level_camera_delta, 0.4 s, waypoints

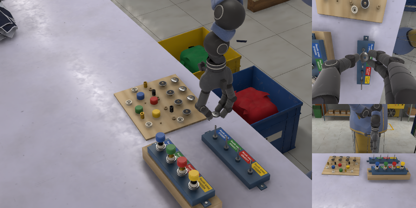R 147 1089 1315, 1 100 0, 87 -1 49, 20, tips 0 -22 176, 15 21 178, -15 20 178. Base. Camera 2124, -3 62 78, 100 4 0

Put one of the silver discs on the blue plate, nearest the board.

R500530492500500500485t500510496i500492497m500493497 B500500500
